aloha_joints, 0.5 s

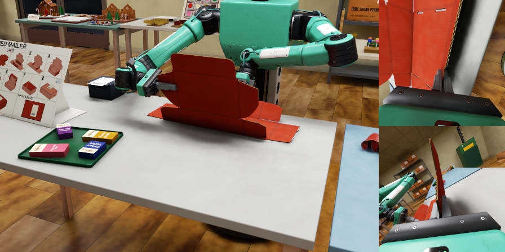R joints 54 33 -44 71 139 -66 -59, 712 -121 163, 4 100 1, 94 -3 -34, 3. L joints 88 24 -108 133 39 -90 22, 469 44 34, 62 -4 -78, -78 3 -62, 3. Torso joints 543. Base. Camera 1884 458 567, -84 -37 -39, -41 91 0
[1.540, 0.420, -1.888, 2.313, 0.684, -1.576, 0.380, 0.02, 0.935, 0.569, -0.762, 1.242, 2.421, -1.146, -1.032, 0.02, 0.543, 0.000, 0.000, 0.000]

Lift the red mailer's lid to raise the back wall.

[1.540, 0.424, -1.885, 2.317, 0.685, -1.573, 0.383, 0.00, 0.987, 0.509, -0.799, 1.071, 2.441, -1.203, -0.879, 0.36, 0.543, 0.000, 0.000, 0.000]
